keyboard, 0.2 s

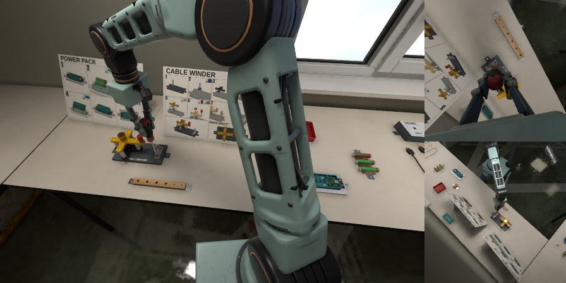R -227 437 440, 0 100 -1, -46 -1 -89, 30. Base. Camera 1427, 0 76 65, 100 0 0

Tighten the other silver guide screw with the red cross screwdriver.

> e26 x29
